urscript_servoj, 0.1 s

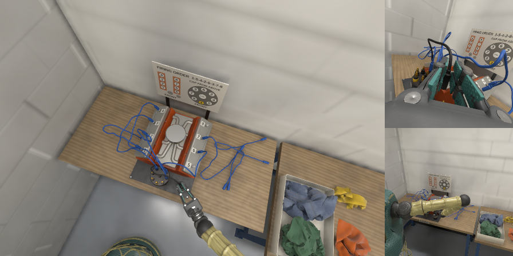R joints 117 74 14 119 -94 49 167, 641 -363 270, 81 58 2, 58 -81 0, 15. Torso joints 819. Base. Camera 527 -365 1303, 40 -3 -91, 7 -100 6
servoj([2.0440, 1.2979, 0.2454, 2.0814, -1.6325, 0.8469, 2.9192])
rq_move(220)
set_torso([0.819])
set_base([0.000, 0.000, 0.0000])

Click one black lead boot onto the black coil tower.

servoj([2.1776, 1.3925, 0.1749, 2.1507, -1.6684, 0.7542, 2.9067])
rq_move(236)
set_base([0.000, 0.000, 0.0001])
